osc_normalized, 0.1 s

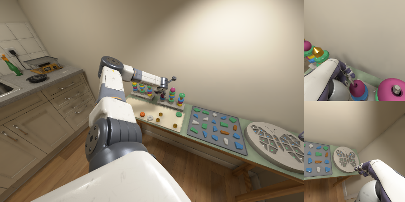R 478 31 423, 0 0 -100, 100 0 0, 96, tips 15 -12 123, 21 106 124, 4 106 125, -13 107 122, -28 104 102. L 493 655 96, 33 -1 -95, -2 -100 0, 36, tips 15 -11 124, 15 -82 125, 7 -43 74, -10 -41 65, -22 -39 58. Base. Head 63 40. Camera 90 76 609, 35 68 -64, 89 -46 0

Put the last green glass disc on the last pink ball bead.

[0.000, 0.000, 0.000, 0.000, 0.000, 0.000, -1.00, 0.000, 0.000, 0.000, 0.000, 0.000, 0.000, 0.000, 0.000, 0.000, 0.000, 0.000, 0.000, 0.000, 0.000, 0.000, -0.073, -0.053, 0.033, 0.000, 0.000, 0.000, 0.24, 0.000, 0.000, 0.000, 0.000, 0.000, 0.000, 0.000, 0.000, 0.000, 0.000, 0.000, 0.000, 0.005, 0.000, 0.009, 0.000, 0.000, 0.000, 0.000, 0.000]
